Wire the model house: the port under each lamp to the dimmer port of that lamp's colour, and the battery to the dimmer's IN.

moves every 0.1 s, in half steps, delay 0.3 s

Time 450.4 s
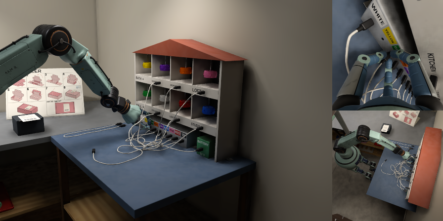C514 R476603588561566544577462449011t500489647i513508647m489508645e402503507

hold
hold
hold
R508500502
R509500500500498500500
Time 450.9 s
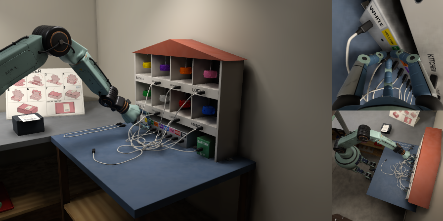C514 R476603588562565543576462447011t500489647i513508647m489508645e401503508

R512498499501488498500
R514498499501482498500
R512500502500494500500
R511502508500510500500
R509502512501518498500
R504504509500516500500
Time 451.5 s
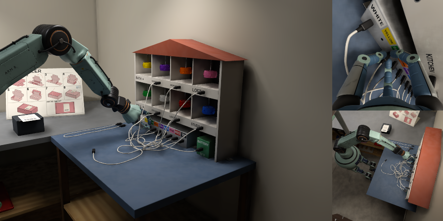C514 R477603587559565547580462453011t500489647i513508647m489508645e403502506

R506504506500504500500i505502501
R510504503500490500500i508503502
R513504500500482500500i511503503m510486492
R512504499500484500500i514504504
R512504504500496500500i517505505
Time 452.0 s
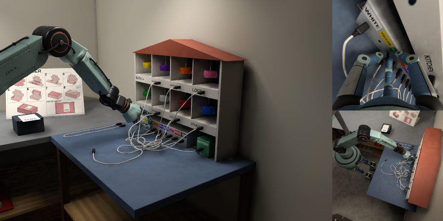C514 R478602588562565544577462448008t500489647i510507645m491509645e402503508

R509504509500510500500i519507506m509486493
R509502514500518500500
R511504513498516499500
R513504509498504499500i504503503
R516504509499492502500i507504504
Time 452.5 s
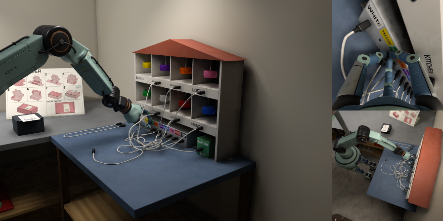C514 R478602588561565545577462449008t500489647i511506645m491509645e402504508

R515506506499490502500i511505505
Ri516507506
Ri521509507
Ri525510507
hold
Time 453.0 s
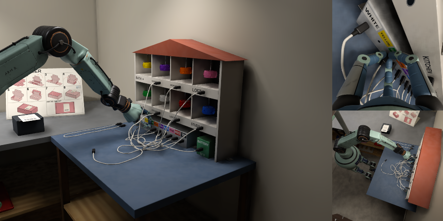C514 R478602589561565545577462449007t500488648i509506645m491508645e402503507

hold
R511506506t500506498i502501501m505493497
R509504505t500500499i499500500m501500500
R507502504t500498500i502501500m498501500
R504504502t500496500i505503501m496502500
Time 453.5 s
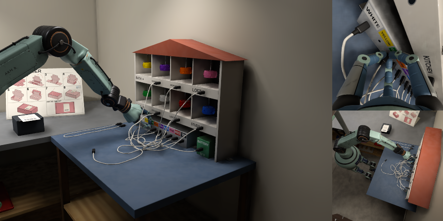C514 R478602588561565545578462449008t500488648i509506645m491509645e402503507

R502504501t500492499i510506502m493503500
Ri513507503m492502501
R502502501t500497499i515508504m494501501
Ri517508505m499498501
Ri517509505
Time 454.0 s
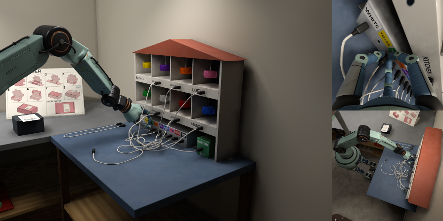C514 R478602589561565545578462449015t500481647i508506643m486511645e402503507

Rt500501500i518509506
R504500502i519509506
R501502498500502491500i520510506
R494502494501504485500i521510506
R489502492503504481500i519510505
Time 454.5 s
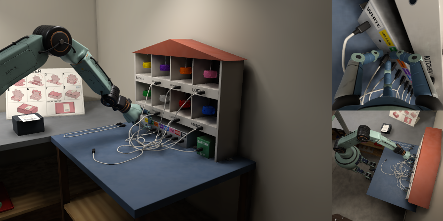C514 R477602588561565545578462449020t500480647i512508644m483510647e402503507

R488502489508502481500i516508504
R486502488511498483500i511506503
R484502487513496484500i505503502
R484502487516494488500i491496499
R485504490517492489500i485493497
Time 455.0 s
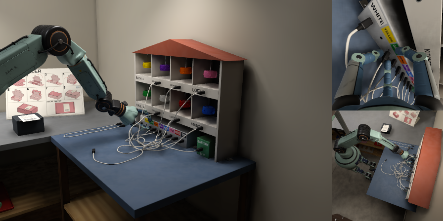C514 R475602586571552547570453446034t500480647i532517649m483510646e400503508

R492502493513494493500i486493497
hold
R500500500
Ri498499499
hold
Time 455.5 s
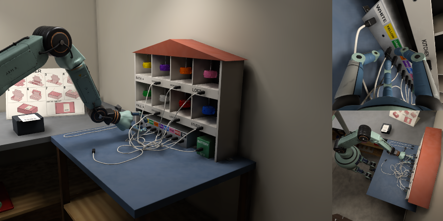C514 R472602584572540556569454444025t500480647i520511648m483510646e401504508

hold
R501500498t500506500i496497500m504498500
R504502497499500502500i496498500
R504502497t500506500i496498500m504498500
R503502499t500506500i495498500m504497500
R503502499t500506500i496497500m504497500
R503502499t500506500i496497500m504497500
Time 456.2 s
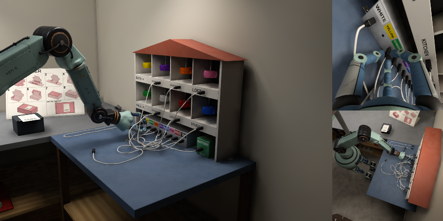C514 R472603583572541556569455444015t500485647i514508647m486508647e402504508

R507500504t500506500i495497500m505498500
R511500508t500501500m501500500
R511500508i495497500
R513498509i494496499
R515500510t500499500i494496499
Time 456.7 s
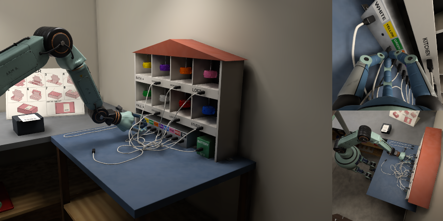C514 R473603584572541556569455444001t500494647i508505647m492506647e402504508

R518500512t500506497i491495494m508495496
R520500513
R522498514
R522502514
R524502515
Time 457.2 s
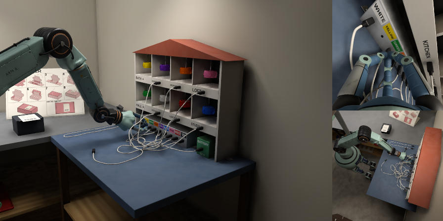C514 R475603585572542556570455444000t500492647i505503647m492505646e402505508

hold
R524504515
hold
hold
hold
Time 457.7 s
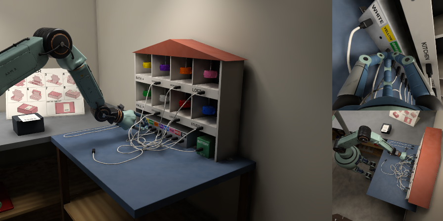C514 R475602585571542556570455445000t500492646i505503646m492505646e403505508

R517502511t500505497i494497496m506497497
R511502506t500499499i501501498m500500499
R505500503t500491500i509505500m494504500
R500500500t500489501i511507501m492505501
R496500498t500489501m491505501
R493502496m495503501
R490500493t500499500
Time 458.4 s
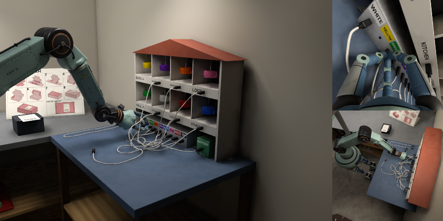C514 R475602585572541556569455444016t500483646i513508646m486508646e402504508

R490500493
hold
R498500499
hold
hold
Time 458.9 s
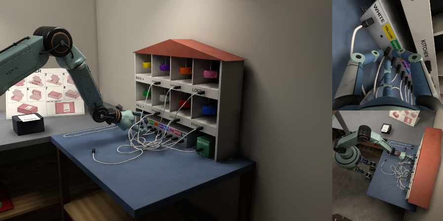C514 R473602584572541556569455444023t500480647i516510647m483510647e402504508

R492496493i500499499m501500500
R483490486
R475480484
R468476487
R453476502495502504500
R437482520493502510500
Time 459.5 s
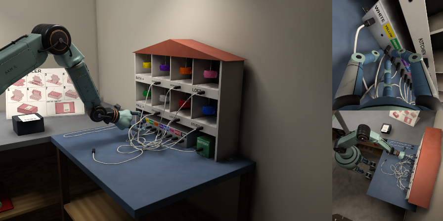C514 R470600582572541556569455444022t500480647i516509646m484510647e400500507

R426486540491500513500
R425492550487500516500
R427498559486500517500
R430502562488500518500
R433510561489500517500
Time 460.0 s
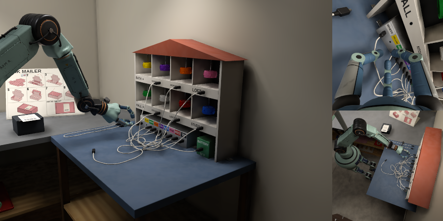C514 R453596588568551552573457447022t500480647i516509646m484510647e390493508

R440518556491500513500
R453522545
R466520534498500504500
R482512517
hold
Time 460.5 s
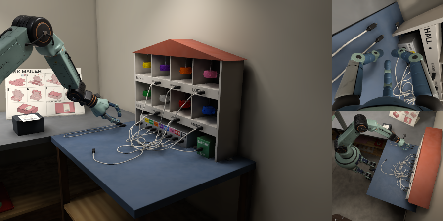C514 R435600604561564546578461451022t500480647i516509646m484510647e382496515

hold
hold
hold
R516502513501500498500
R530506528
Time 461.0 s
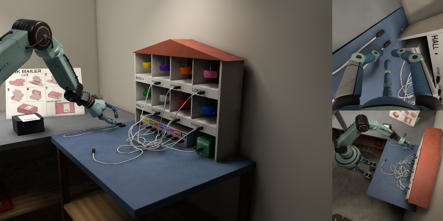C514 R433601605561565546578462451022t500480647i516509646m484510647e381498517

R538514534501500498500
R537520533
R526524523
R512528511
R504526505
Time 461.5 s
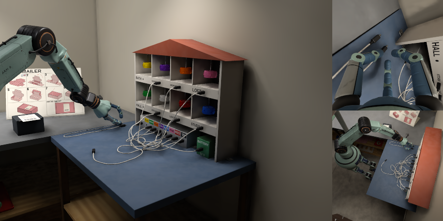C514 R440604612562564546578461450022t500480647i516509646m484510647e384506520

R502522501499500502500
R500512500
R501508498
hold
hold
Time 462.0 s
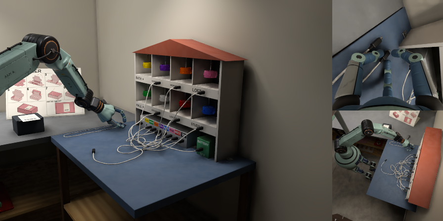C514 R442609614561564546578462450021t500482646i516509646m484510647e385510522

Rm499499500
hold
Rt500497502
hold
Rt500508501i497499500m509494500
Rt500529486m522487486
Rt500532479m522487485
Rm521484484
Rt500520485m517477486
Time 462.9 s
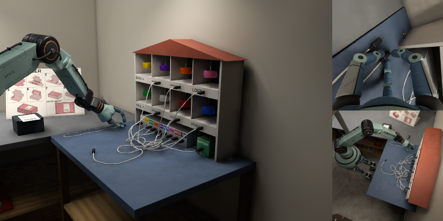C514 R442610613561564546578462450011t500492645i514508646m490512646e385511522

Rt500516489i499499501
Rt500515489
Rt500515489i498498501
hold
hold
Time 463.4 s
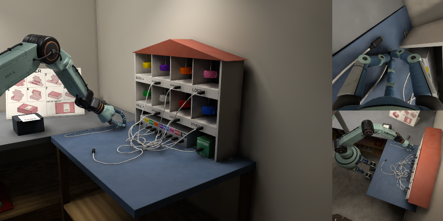C514 R442610613561564546578462450009t500497641i514508647m492517646e385511522

hold
R500484500501500498500
R499468497505500496500
R503456486
R509452471500502500500
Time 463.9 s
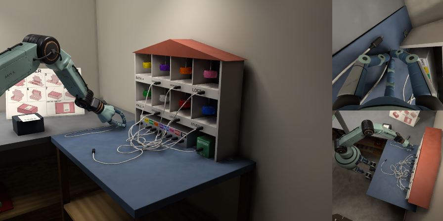C514 R442607613562563547578461450008t500497641i513507648m492517646e385510522

R525452450497506501500
R540460431496508503500
R554478422498510504500
R561500426498508504500
R563524446498506504500
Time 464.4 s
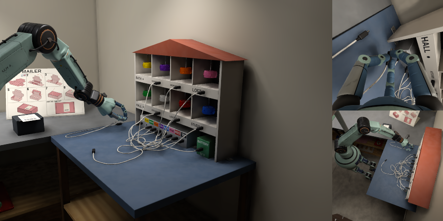C514 R447597603563563545576461448008t500497641i513507648m492517646e386498514

R564536471499504502500
R554534497
R539522512497502501500
R519510510
R506502506500500500500
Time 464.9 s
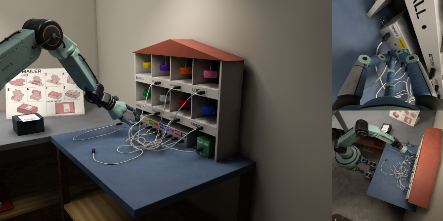C514 R464602592564565541574462444008t500497641i513507648m492517646e395500510

R500500500
hold
hold
hold
R499500502510508503500
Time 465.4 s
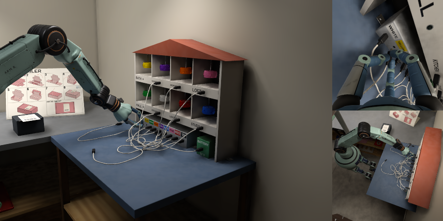C514 R466603593564566540574462444008t500497641i513507648m492517646e396502511

R501500503517514507500
R501500503520518509500
R501500503524520511500
R499502502524520511500
R499502502522520510500
R499500502519516508500
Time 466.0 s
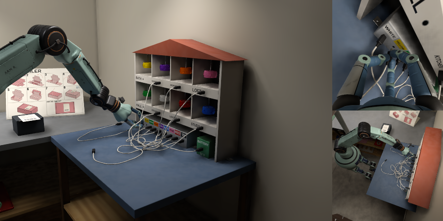C514 R466603593565564542568476431008t500497641i513507648m492517646e396503512

R502500501515512506500
R502500501508508502500
R500500500
hold
hold
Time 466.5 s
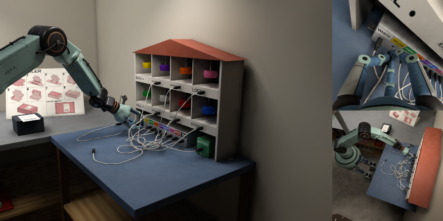C514 R466603594567561542559491420008t500497641i513507648m492517646e396503512

hold
R506500501500500504500
R509498505498502508500
R508498507
R506502506498500504500
